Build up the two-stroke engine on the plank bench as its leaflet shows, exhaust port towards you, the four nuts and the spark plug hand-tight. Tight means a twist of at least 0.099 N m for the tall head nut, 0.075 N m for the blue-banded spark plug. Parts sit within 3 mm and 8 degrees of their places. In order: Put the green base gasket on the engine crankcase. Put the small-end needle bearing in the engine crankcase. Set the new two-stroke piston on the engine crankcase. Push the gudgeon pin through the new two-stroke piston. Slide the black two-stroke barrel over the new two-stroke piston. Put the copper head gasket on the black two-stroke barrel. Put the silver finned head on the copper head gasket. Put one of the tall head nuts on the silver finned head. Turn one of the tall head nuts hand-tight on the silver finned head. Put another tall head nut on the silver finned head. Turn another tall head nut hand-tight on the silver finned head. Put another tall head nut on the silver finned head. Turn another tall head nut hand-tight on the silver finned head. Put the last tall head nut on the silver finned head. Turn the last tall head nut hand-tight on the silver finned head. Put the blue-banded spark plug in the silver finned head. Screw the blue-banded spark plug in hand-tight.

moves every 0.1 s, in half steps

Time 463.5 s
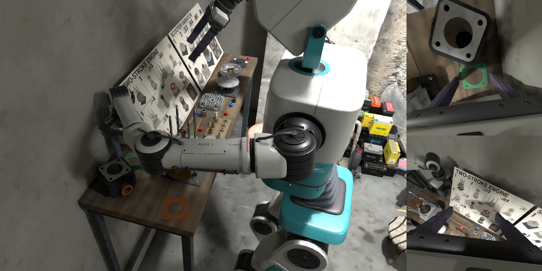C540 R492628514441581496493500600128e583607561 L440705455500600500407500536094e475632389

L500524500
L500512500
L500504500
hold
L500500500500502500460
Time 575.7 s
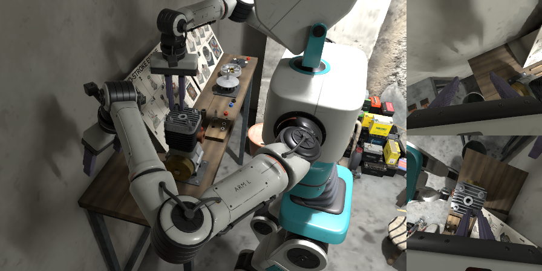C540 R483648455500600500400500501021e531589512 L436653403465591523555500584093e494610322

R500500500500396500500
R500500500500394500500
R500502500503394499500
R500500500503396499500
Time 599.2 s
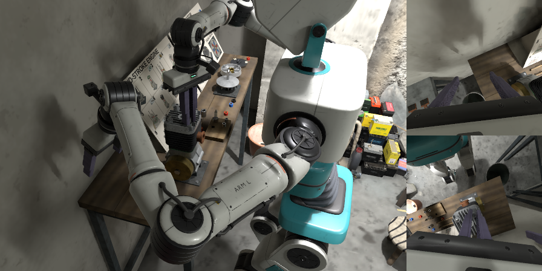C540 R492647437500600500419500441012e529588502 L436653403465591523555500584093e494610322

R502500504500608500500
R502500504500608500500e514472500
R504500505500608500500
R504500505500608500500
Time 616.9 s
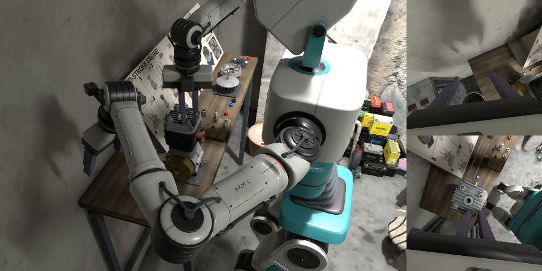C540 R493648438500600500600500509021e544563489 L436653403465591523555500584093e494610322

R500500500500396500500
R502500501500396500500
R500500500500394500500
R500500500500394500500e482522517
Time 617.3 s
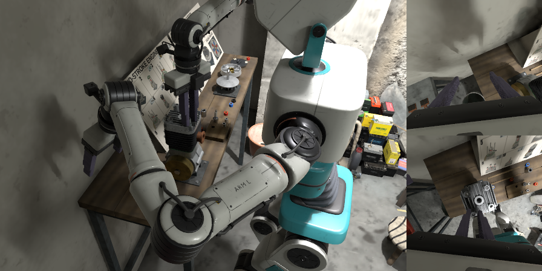C540 R493647438500600500562500578021e540569496 L436653403465591523555500584093e494610322

R500500500500396500500
R500500500500396500500
R500500500500396500500
R498500499500396500500
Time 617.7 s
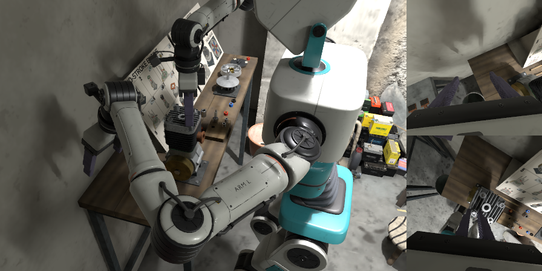C540 R493647438500600500487500599021e536575499 L436653403465591523555500584093e494610322

R500500500500394500500
R500500500500394500500
R500500500500396500500
R500500500500396500500e488520504
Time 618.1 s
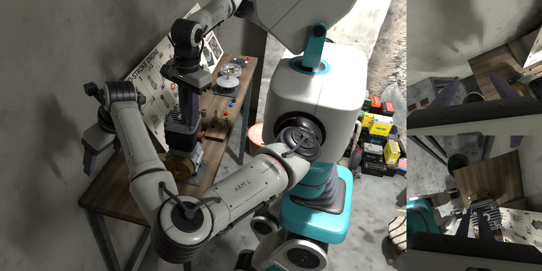C540 R493647438500600500420500560021e532581502 L436653403465591523555500584093e494610322

R500502500500394500500
R500502500502394501500
R500500500502396501500
R501500498501396498500
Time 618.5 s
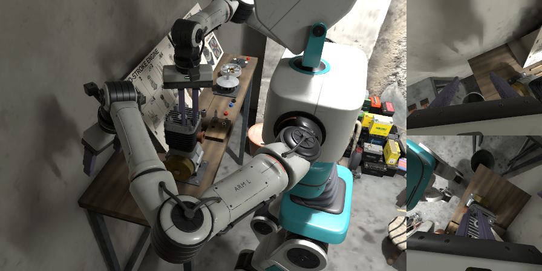C540 R493647438499600500401499484021e530586503 L436653403465591523555500584093e494610322

R501500498501394498500
R500500500500394500500
R500500500500394500500
R500500500500396500500e496512500
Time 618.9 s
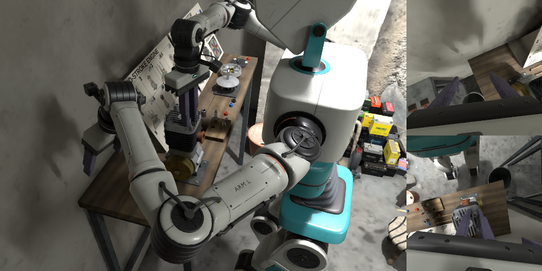C540 R493647437500600500444500417021e527592503 L436653403465591523555500584093e494610322

R500500500502396501500
R500500500502412501500
R500500500500452500500
hold
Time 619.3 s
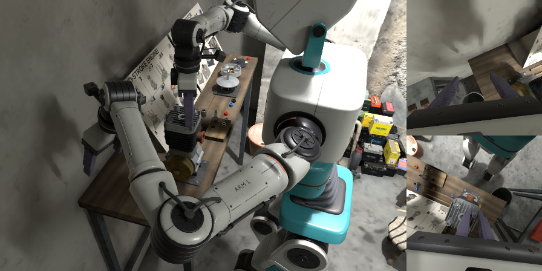C540 R493647437500600500501500400021e527594503 L436653403465591523555500584093e494610322

hold
R500500500500500500479
hold
hold
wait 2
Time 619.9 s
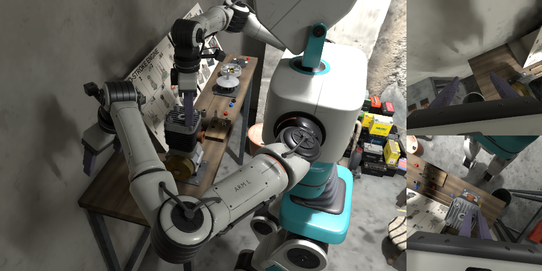C540 R493647437500600500502500400012e527594503 L436653403465591523555500584093e494610322

hold
R501500503500518500500
R502500501500558500500
R501500503501592498500
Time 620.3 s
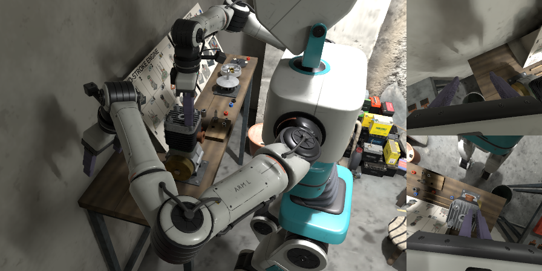C540 R493647437499600500482500402012e527593503 L436653403465591523555500584093e494610322

R501502503501604498500
R501502503500606500500
R501502503500608500500
R502500504500608500500e512474500
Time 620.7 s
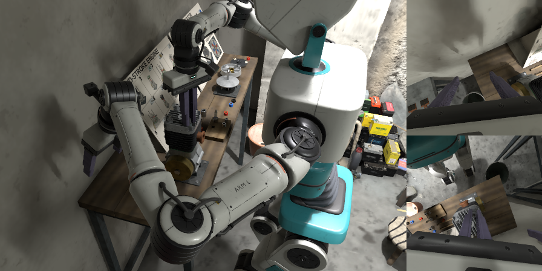C540 R492647437500600500417500444012e528589503 L436653403465591523555500584093e494610322

R502502504500606500500
R504502505500606500500
R504502505500606500500
R504502505500606500500
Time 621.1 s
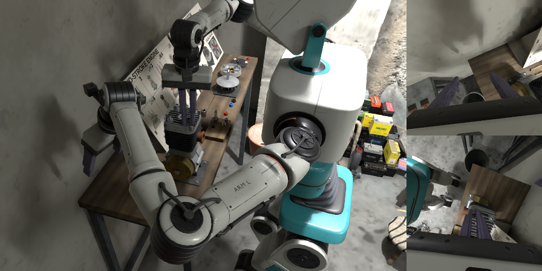C540 R492647437499600500402499521012e530584502 L436653403465591523555500584093e494610322

R506502506501608498500e515472495
R506502506501608498500e518470494
R507502504501606498500e517472492
R507502504501606498500e516472489
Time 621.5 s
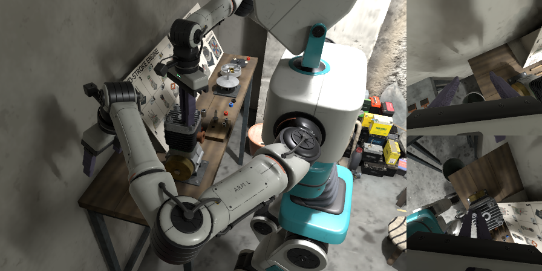C540 R492647437499600500448500586012e534578500 L436653403465591523555500584093e494610322

R508502503501606498500
R508502503501606498500
R508502503499606497500
R509502501499606497500
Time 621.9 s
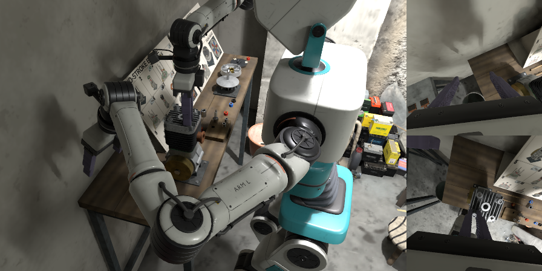C540 R492647437499600500526500596012e537572498 L436653403465591523555500584093e494610322

R509502501501606498500
R507502500501598498500
R507502500498576499500
R507502500498558499500e517480485
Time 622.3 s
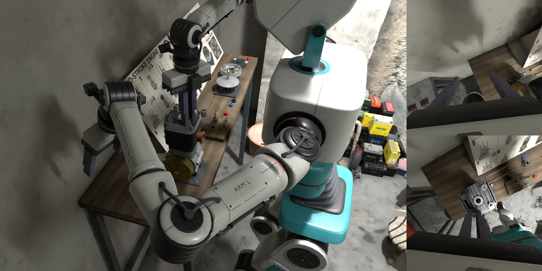C540 R492647438499600500582501557012e541568494 L436653403465591523555500584093e494610322

R507502500501550498500
R506502499501550498500
R506502499498552499500
R506502499498544499500
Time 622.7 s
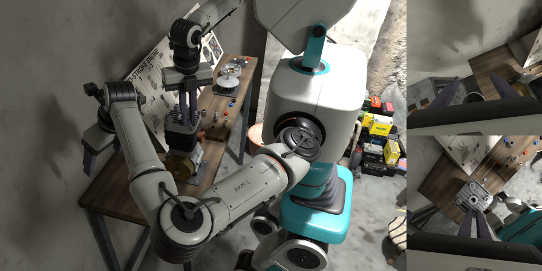C540 R492647438499600500597501523012e544564491 L436653403465591523555500584093e494610322

R506502499501524498500
R504502500501510498500
hold
hold
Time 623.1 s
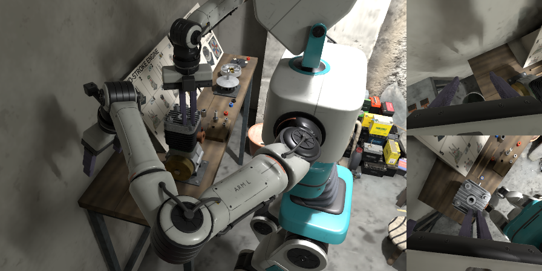C540 R492647438500600500599500513013e544564490 L436653403465591523555500584093e494610322

R500500500500500500500
hold
hold
hold
R502500501500500500510
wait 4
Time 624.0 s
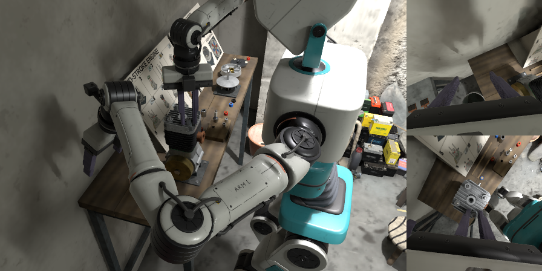C540 R492647438500600500599500514023e544564490 L436653403465591523555500584093e494610322

hold
R498500499
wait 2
R500498500
R503492499
R504484500
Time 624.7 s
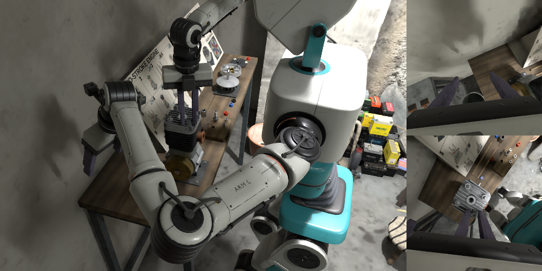C540 R492647438500600500599500513023e544564490 L436653403465591523555500584093e494610322

R508474503500492507500
R512466507500482514500
R518464516500466523500
R524468522501452532500
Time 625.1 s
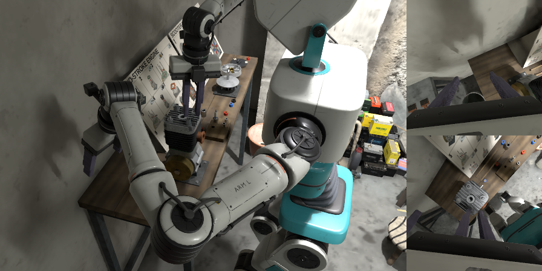C540 R495640439489599499595511528023e551558495 L436653403465591523555500584093e494610322

R530478531505442534500
R535490538510434532500
R533500545516430527500
R534508552520430522500
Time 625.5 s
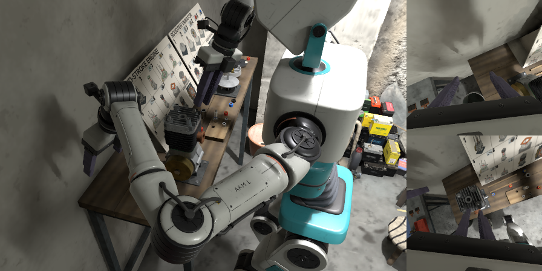C540 R502637447466594495566528570023e565554511 L436653403465591523555500584093e494610322

R532518555524428515500
R531526557529428511500
R526532556531428507500
R524536555530428505500e516538562
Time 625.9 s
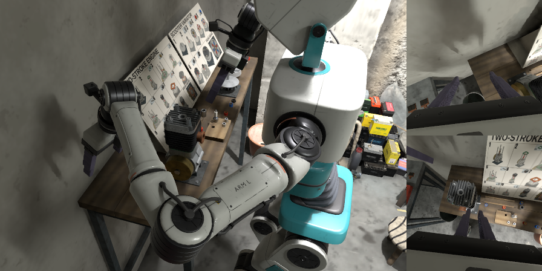C540 R509642460460591492515515598023e571561528 L436653403465591523555500584093e494610322

R523538554532428501500e513538555
R523542554532430499500e507542549
R522546552530430493500e502546546
R520548550529428487500e494546539
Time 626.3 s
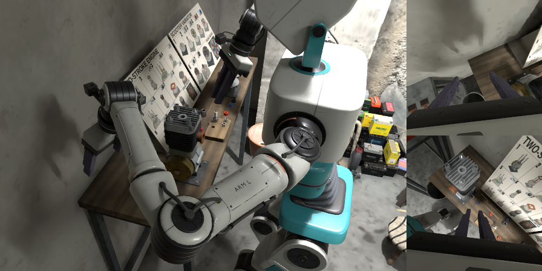C540 R514652472465593493462493592023e573570540 L436653403465591523555500584093e494610322

R521550549525430478500e485544531
R523552550522434472500e479542522
R524558553519440469500e477542518
R523564557515448472500e478542517
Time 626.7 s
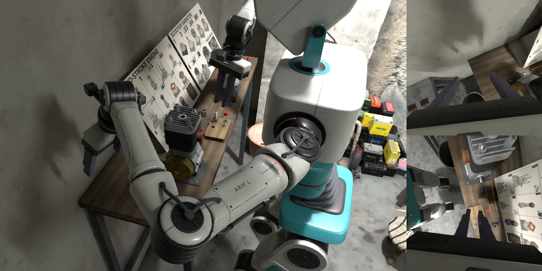C540 R519664483487599496420492560023e569580546 L436653403465591523555500584093e494610322

R521574560509464478500e489544521
R519584564505478484500
R516586562504488493500
R510580551
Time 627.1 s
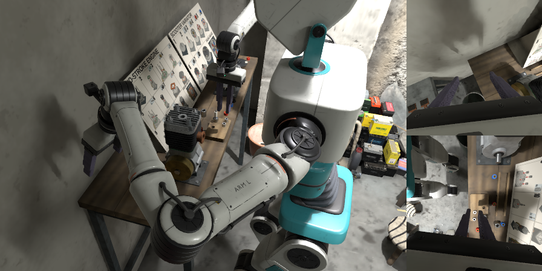C540 R523682496500600499410500543023e569591552 L436653403465591523555500584093e494610322

R508564533
R503548521
R501530510
R501516503e493500496
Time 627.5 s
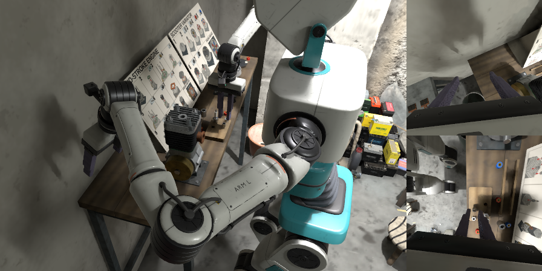C540 R524693502500600500409500542023e570598555 L436653403465591523555500584093e494610322

R500506500
hold
hold
R500508500499500497500
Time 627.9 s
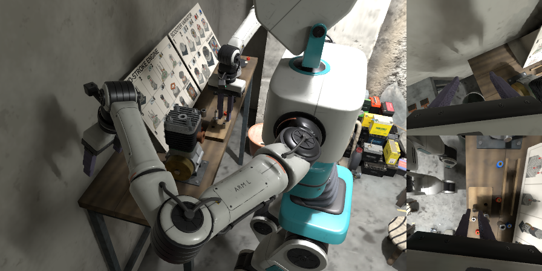C540 R524694502499600500409499542023e570597554 L436653403465591523555500584093e494610322

R500518500
R498530499
R499538497
R501530498
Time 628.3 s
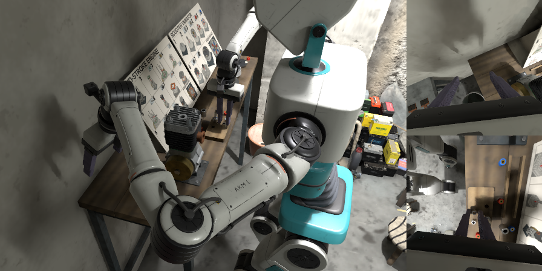C540 R524700502501600500409501542023e567600554 L436653403465591523555500584093e494610322

R500520500
hold
R500502500
hold
R500500500500500500477
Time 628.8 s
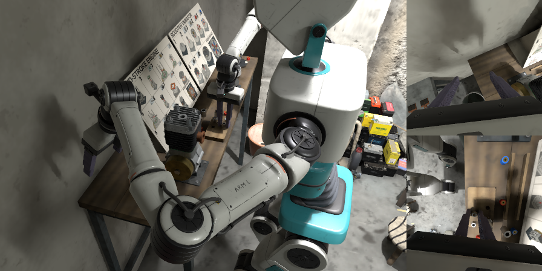C540 R524702502501600500409501542023e566601554 L436653403465591523555500584093e494610322

hold
hold
hold
hold
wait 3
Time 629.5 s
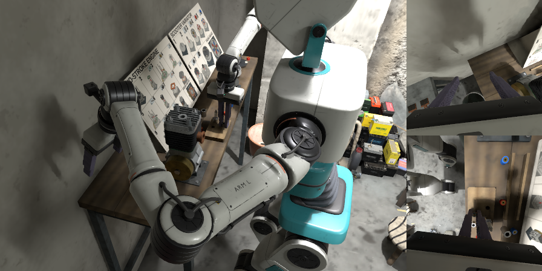C540 R524702502501600500409501542012e566601554 L436653403465591523555500584093e494610322

R500490500
R499478497
R493458489
R484440480
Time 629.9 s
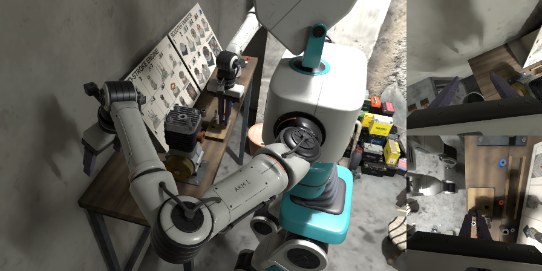C540 R523697501500600500410501543012e567599554 L436653403465591523555500584093e494610322

R474424467e483456478
R467412455499498502500e477450469
R461408450500492507500e480452468
R456412446499482516500e487458471
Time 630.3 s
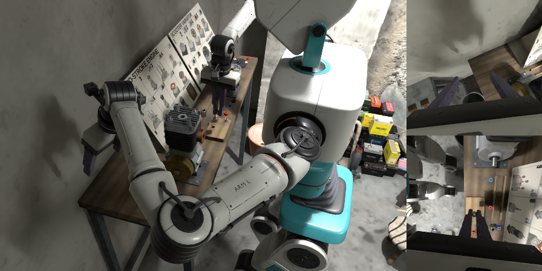C540 R516679492498600500408498540012e563589548 L436653403465591523555500584093e494610322

R453420447500468526500e498464477
R453426451502454534500e507470485
R454432453506442536500
R457436452511434535500
